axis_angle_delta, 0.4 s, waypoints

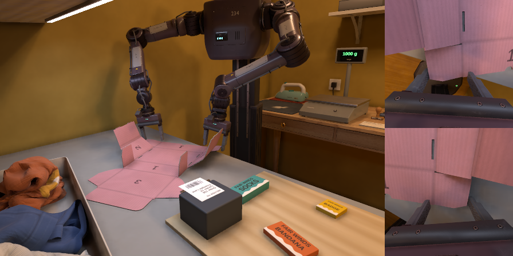R 380 -297 20, -1 16 -99, 31 -94 -15, 80. L 335 13 20, 4 -15 -99, -3 -99 15, 80. Base. Camera 1333 521 442, -81 -50 -29, -52 86 -4

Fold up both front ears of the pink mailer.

right position: 0.0 0.7 2.7; rotation: 0.98 -0.17 -0.06 3.1; gripper: 5.2
left position: 0.2 -0.5 2.7; rotation: -0.87 -0.49 0.01 2.8; gripper: 5.2
base: 0.0 0.0 0.0
